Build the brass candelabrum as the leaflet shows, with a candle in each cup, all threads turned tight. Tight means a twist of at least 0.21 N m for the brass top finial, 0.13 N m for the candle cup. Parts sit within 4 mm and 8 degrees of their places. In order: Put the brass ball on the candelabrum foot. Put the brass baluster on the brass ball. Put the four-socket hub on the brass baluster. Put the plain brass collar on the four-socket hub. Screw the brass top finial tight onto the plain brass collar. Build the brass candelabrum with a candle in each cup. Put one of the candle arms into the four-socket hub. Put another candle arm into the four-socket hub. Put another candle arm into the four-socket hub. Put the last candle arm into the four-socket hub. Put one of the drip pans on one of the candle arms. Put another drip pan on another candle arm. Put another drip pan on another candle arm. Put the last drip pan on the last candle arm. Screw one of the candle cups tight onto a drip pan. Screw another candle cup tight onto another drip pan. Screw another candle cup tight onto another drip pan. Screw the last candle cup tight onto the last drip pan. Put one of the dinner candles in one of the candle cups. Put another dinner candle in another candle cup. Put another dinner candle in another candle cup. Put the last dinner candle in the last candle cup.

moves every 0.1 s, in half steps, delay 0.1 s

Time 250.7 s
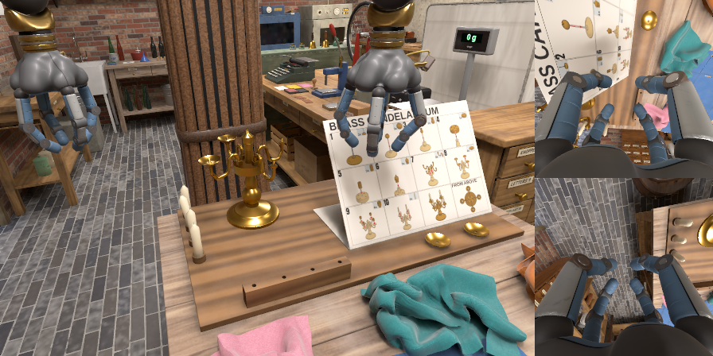C527 R393560421500600500582500442040t500470679i530500679m500530679r470500679e312446472 L555567415499600501593501463064t500541679i542500679m500458679r458500679e606482505

L572582491e496538512
L573584493497504500500e493540507
L572582491497506500500e490538502
L572582491498506497500e484538499
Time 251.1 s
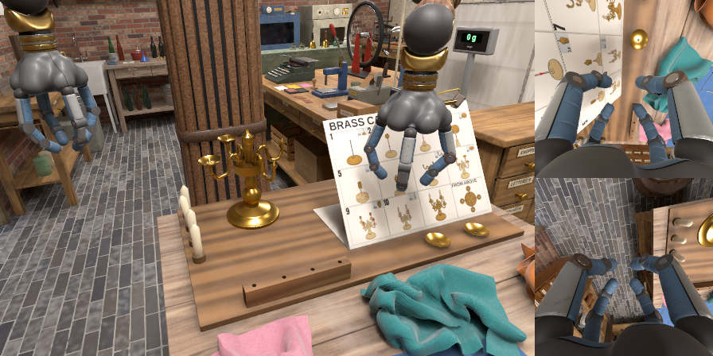C527 R392560421500600500582500442040t500470679i530500679m500530679r470500679e312446472 L571586412499600501591502460064t500541679i542500679m500458679r458500679e606490508

L570580492498504497500e481540497
L566576493499504498500e477534492
L548558496497504500500
L530536498
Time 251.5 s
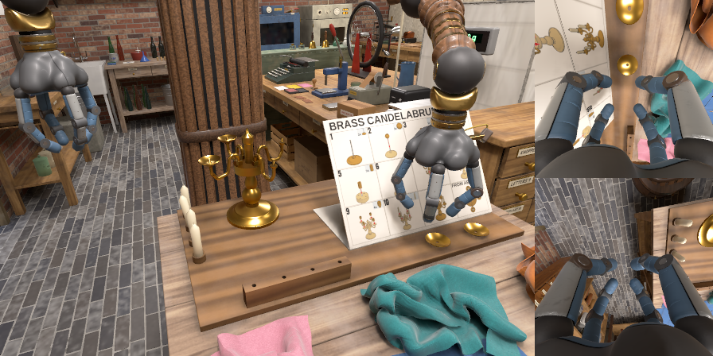C527 R393560421500600500582500442040t500470679i530500679m500530679r470500679e312446472 L586603410499600501590501456064t500541679i542500679m500458679r458500679e602498508

L513516501
L503504500499500498500
L500498503
hold
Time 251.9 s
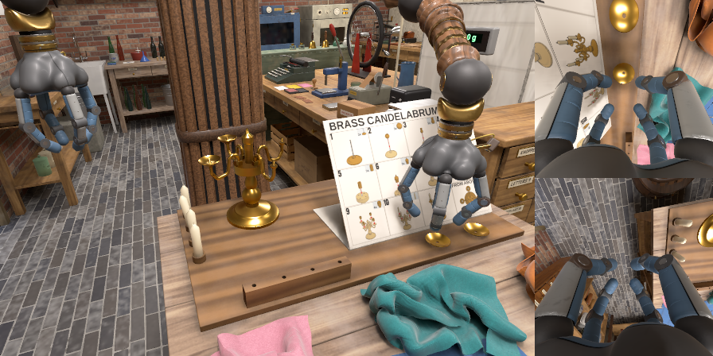C527 R393560421500600500582500442040t500470679i530500679m500530679r470500679e312446472 L589606409499600500590500455064t500541679i542500679m500458679r458500679e601500507

hold
L501498502
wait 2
L513522508
L525548512
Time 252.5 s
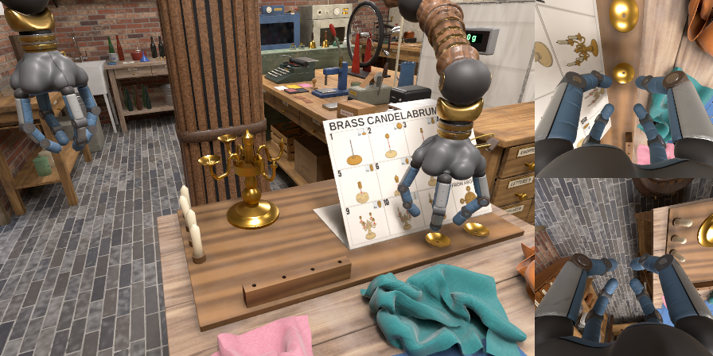C527 R393560421500600500582500442040t500470679i530500679m500530679r470500679e312446472 L589607409500600500589500455064t500541679i542500679m500458679r458500679e601500507

L524556510
L515552507
L508542504e477518484
L502530503
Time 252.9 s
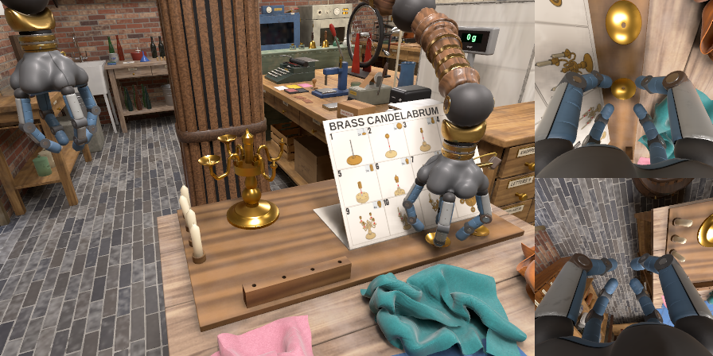C527 R393560421500600500582500442040t500470679i530500679m500530679r470500679e312446472 L593619411499600500589501455064t500541679i542500679m500458679r458500679e598506507

L501512502
hold
L501498504
hold
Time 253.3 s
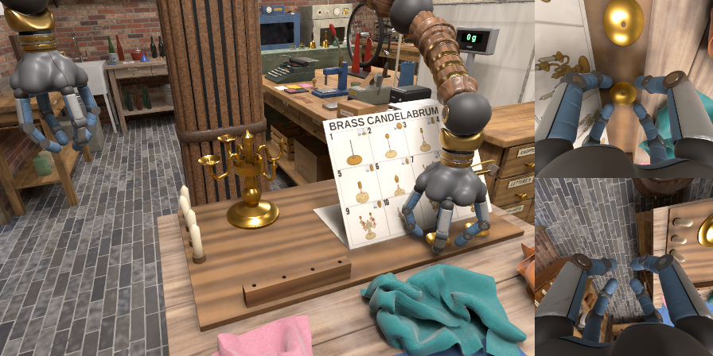C527 R392560421500600500582500442040t500470679i530500679m500530679r470500679e312446472 L593622411500600500590500455064t500541679i542500679m500458679r458500679e596507506

Lt500497500i497500500m500503500r503500500
Lt500495500i495500500m500505500r505500500
Lt500495500i495500500m500505500r505500500
Lt500495500i495500500m500506500r505500500
Lt500495500i495500500m500506500r505500500
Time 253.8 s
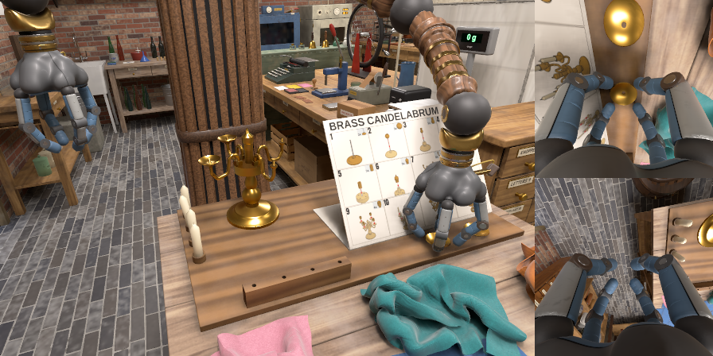C527 R393560421500600500582500442040t500470679i530500679m500530679r470500679e312446472 L593622411500600500590500455056t500537679i538500679m500462679r462500679e596508506

Lt500495500i495500500m500506500r505500500
Lt500495500i494500500m500506500r505500500
Lt500495500i494500500m500506500r505500500
Lt500500499i494500500m500501500r505500500
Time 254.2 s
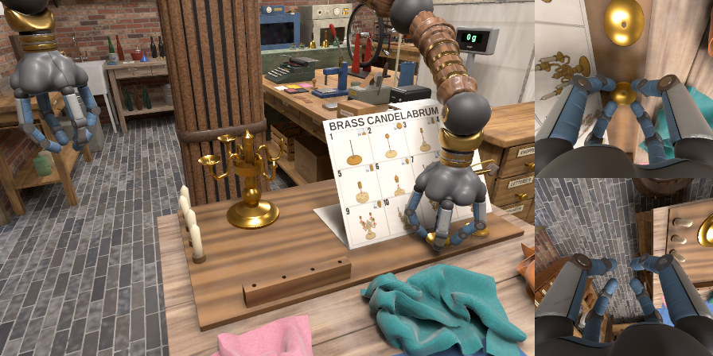C527 R393560421500600500582500442040t500470679i530500679m500530679r470500679e312446472 L593622411500600500590500455045t500532679i533500679m500468679r467500679e596507506

Lt500501500i499500500m500500499r502500500
Lt500496498i494500497m500508496r506500497
Lt500493498i492500496m500510496r508500496
hold
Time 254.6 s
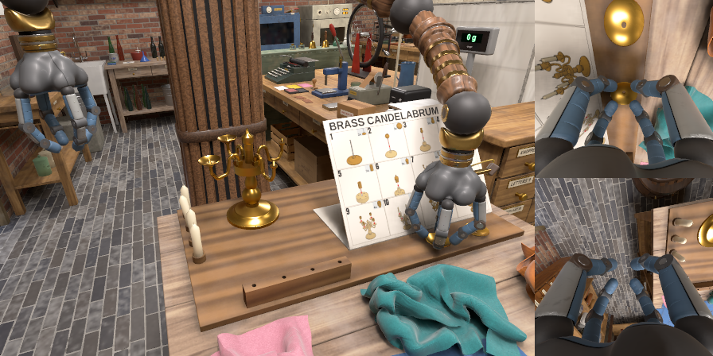C527 R392560421500600500582500442040t500470679i530500679m500530679r470500679e312446472 L593621411500600500590500455039t500530678i529500679m500471678r471500679e596507506

Lm500507497
Lt500497499i493500497m500508497r507500497
Lt500496498i491500496m500509496r508500496
Lt500495498i490500496m500510496r509500496
L500498503t500494497i489500495m500511495r511500495
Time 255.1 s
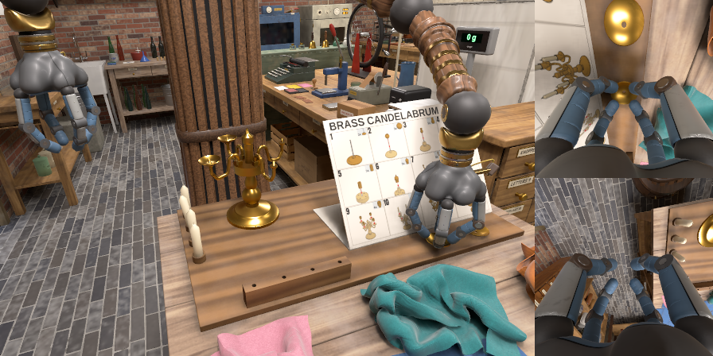C527 R392560421500600500582500442040t500470679i530500679m500530679r470500679e312446472 L593621411500600500590500455034t500526677i528500678m500473678r472500678e596507506

L496472501i488500494m501513494r512500494
L486444500
L458434495500496500500
L425440491500492500500e498474480
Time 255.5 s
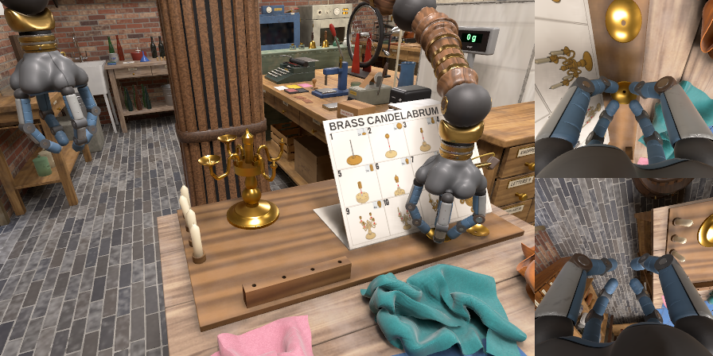C527 R393560421500600500582500442040t500470679i530500679m500530679r470500679e312446472 L592615410500600500590500455034t500527678i528501678m500473678r472501678e599505508

L408448487500490500500e488478472
L402454486501490502500e479484466
L400456487501492502500e475488464
L403454487501492502500e475486464
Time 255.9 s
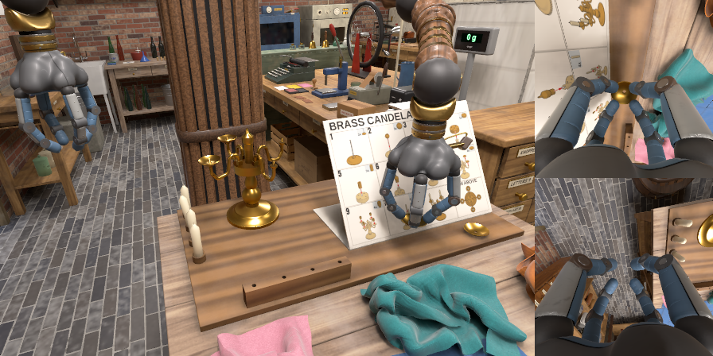C527 R392560421500600500582500442040t500470679i530500679m500530679r470500679e312446472 L573604407500600500592500462034t500527678i528501678m500473678r472501678e598500504

L404454496501490502500e476488466
L403452502500490500500e475488468
L405450508500490500500e475486468
L407450514501490502500e478486472
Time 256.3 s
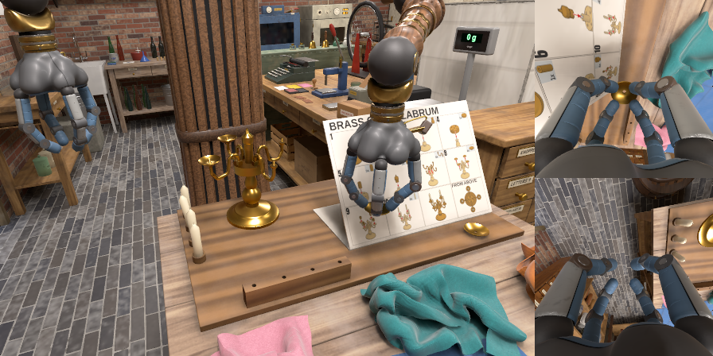C527 R393560421500600500582500442040t500470679i530500679m500530679r470500679e312446472 L551594405501600500595499469034t500527678i528501678m500473678r472501678e594496498

L406450519501490502500e478490476
L408448525501490502500e480490478
L413446532501490502500e482486478
L414446538501492502500e482486478
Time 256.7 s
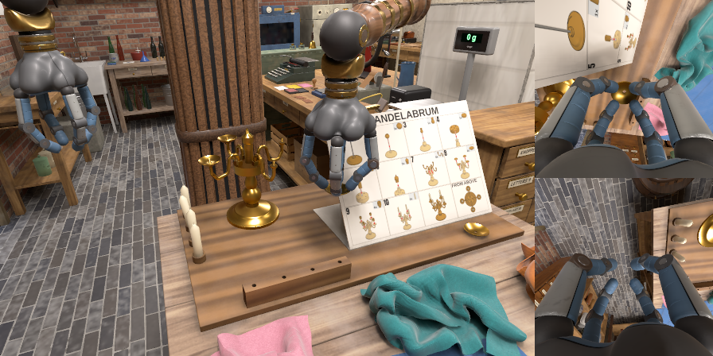C527 R392560421500600500582500442040t500470679i530500679m500530679r470500679e312446472 L531583409500600500597499476034t500527678i528501678m500473678r472501678e591493493

L417446541500492500500e481488479
L417446541500490500500e477490477
L418446540501490502500e474488474
L423450540501492502500e472488473
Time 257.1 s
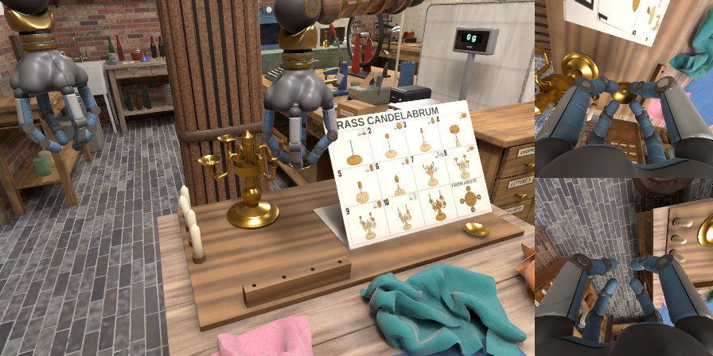C527 R393560421500600500582500442040t500470679i530500679m500530679r470500679e312446472 L512571417501600499599499484034t500527678i528501678m500473678r472501678e587490489

L443462530501494502500e475492478
L463476521501496502500e481494484
L484490511
hold
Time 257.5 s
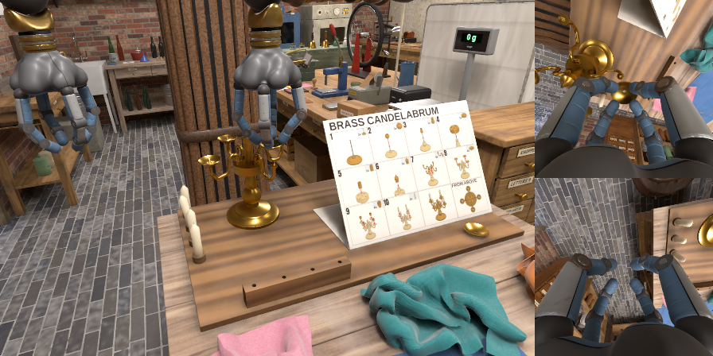C527 R392560421500600500582500442040t500470679i530500679m500530679r470500679e312446472 L498563423500600499599500489034t500527678i528501678m500473678r472501678e583488485

hold
hold
hold
hold
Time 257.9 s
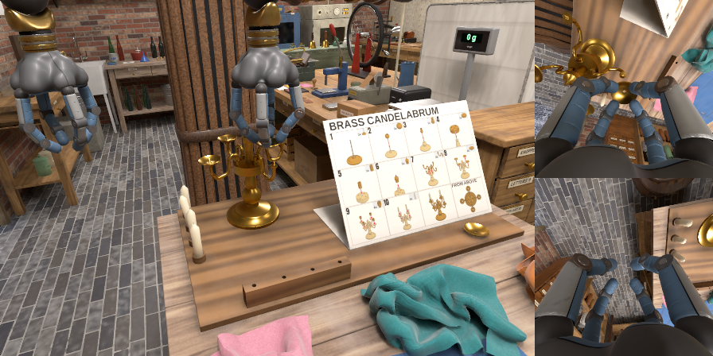C527 R393560421500600500582500442040t500470679i530500679m500530679r470500679e312446472 L498563424500600500599500489034t500527678i528501678m500473678r472501678e583488484

hold
L511520512
L519540521
L517540517
L509528509
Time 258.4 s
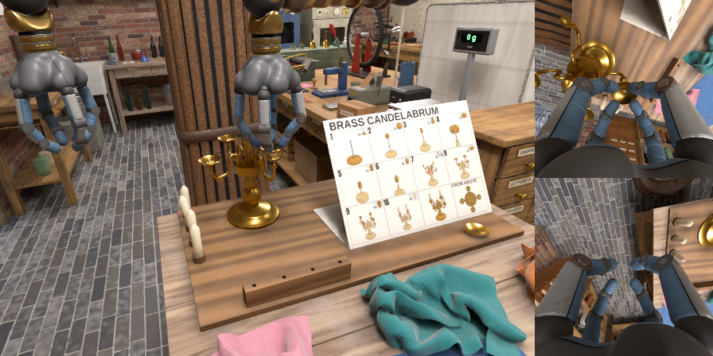C527 R392560421500600500582500442040t500470679i530500679m500530679r470500679e312446472 L499567426500600500599500489034t500527678i528501678m500473678r472501678e585490487

L502518506
L501510504
L501506502
L501506502
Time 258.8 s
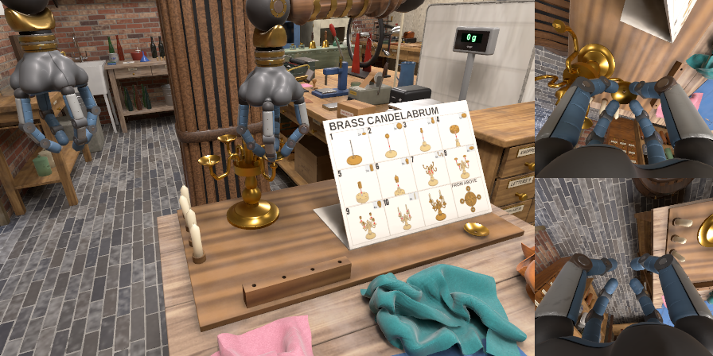C527 R392560421500600500582500442040t500470679i530500679m500530679r470500679e312446472 L500572427500600500599500489034t500527678i528501678m500473678r472501678e585493488

hold
hold
hold
hold
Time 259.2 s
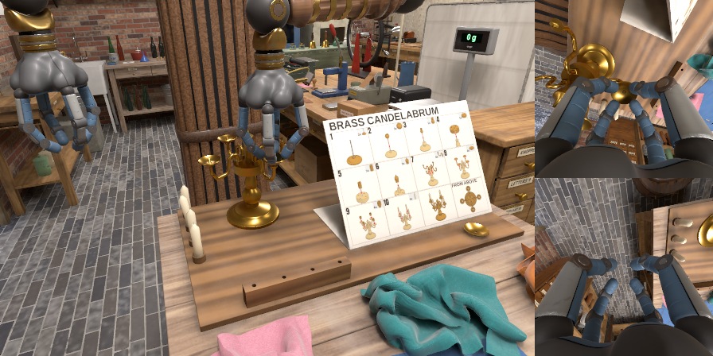C527 R393560421500600500582500442040t500470679i530500679m500530679r470500679e312446472 L500573426500600500599500489034t500527678i528501678m500473678r472501678e585494488

L501506504
L501514504
hold
hold
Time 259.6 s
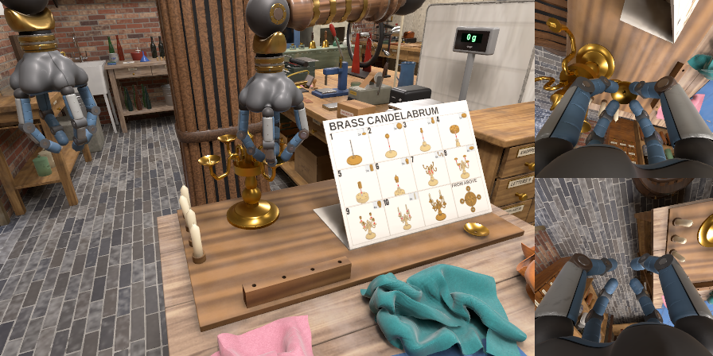C527 R392560421500600500582500442040t500470679i530500679m500530679r470500679e312446472 L500575426500600500599500489034t500527678i528501678m500473678r472501678e584495488

hold
Lt500495497i490499495m500511495r510499495
Lt500503499i499499498m500501498r501499498
Lt500512501i510499500m500489500r490499500
Lt500515502i514499501m501485501r486499501
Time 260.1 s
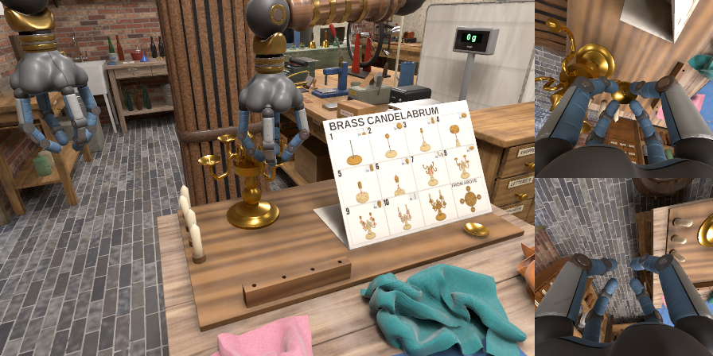C527 R392560421500600500582500442040t500470679i530500679m500530679r470500679e312446472 L500575427500600500599500489035t500528677i528501678m499473677r472501677e584495488

Lt500513502i515499502m501484502r486500502
Lt500506500i508500501m500492501r492500501
Lt500501500
hold
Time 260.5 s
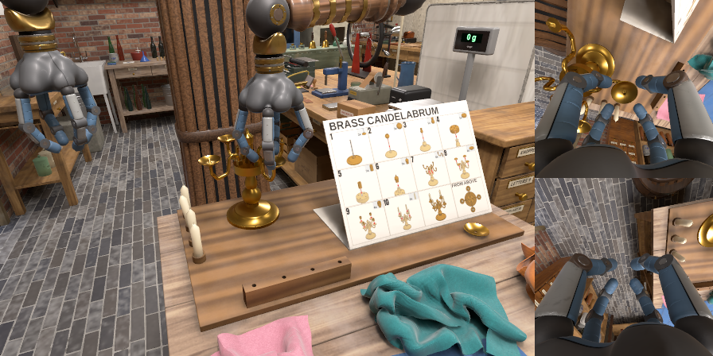C527 R392560421500600500582500442040t500470679i530500679m500530679r470500679e312446472 L500575427500600500599500489065t500542679i542500679m500458679r458500679e584495488

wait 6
L504480502
L509448499e508470494
L534444489500502500500e516462499
L570470471500504500500
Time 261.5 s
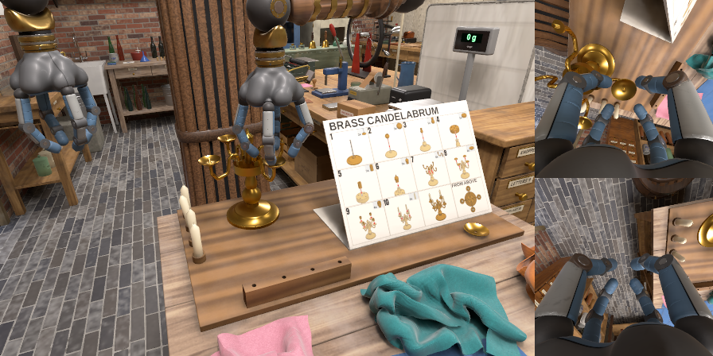C527 R392560421500600500582500442040t500470679i530500679m500530679r470500679e312446472 L501570426500600500599500489064t500542679i542500679m500458679r458500679e586492488

L595498461500506500500
L602510458500508500500
L602516460500508500500e524494520
L601520466500506500500e523492518
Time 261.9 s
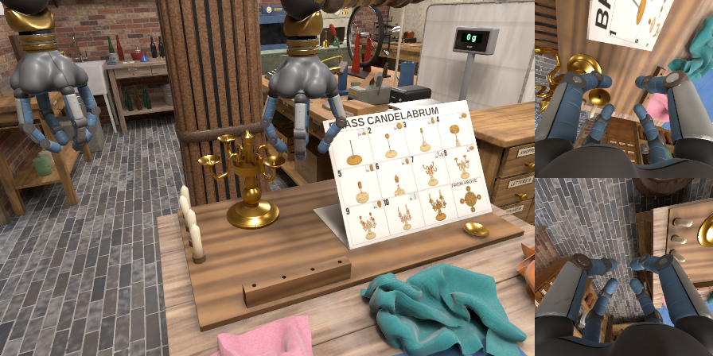C527 R393560421500600500582500442040t500470679i530500679m500530679r470500679e312446472 L519568418500600500599500484064t500541679i542500679m500458679r458500679e592489492

L601524473499506498500
L602528482499506498500
L604532491497508500500
L605538500497508500500e525510532
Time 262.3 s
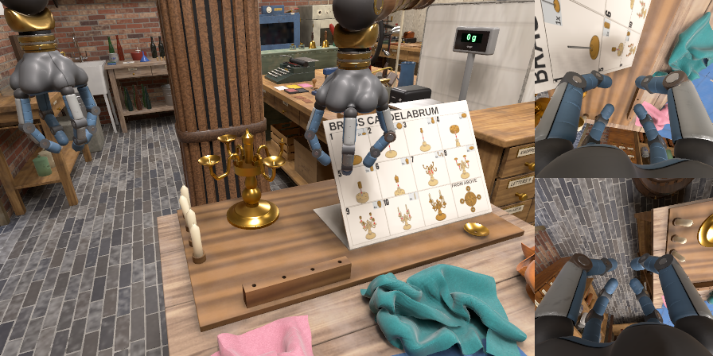C527 R392560421500600500582500442040t500470679i530500679m500530679r470500679e312446472 L541573411500600501598500479064t500541679i542500679m500458679r458500679e598488498

L604540505499506498500e522510531
L603542511499506498500e520516532
L598544514500506500500e518514529
L599544516500506500500
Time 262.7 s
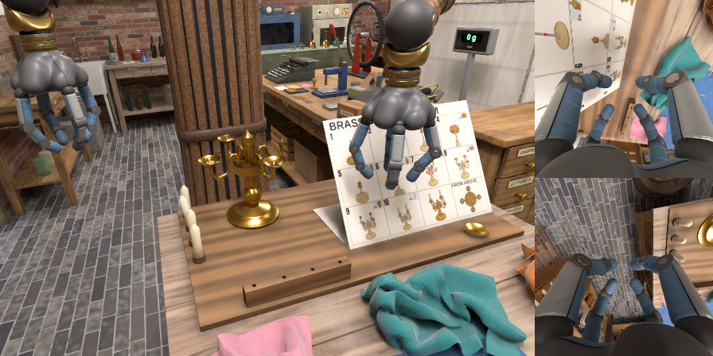C527 R393560421500600500582500442040t500470679i530500679m500530679r470500679e312446472 L564582411500600500596500474064t500541679i542500679m500458679r458500679e604491506

L599544516499506498500
L599544516499506498500
L601542515499506498500e505514518
L601544515499508498500e502512510
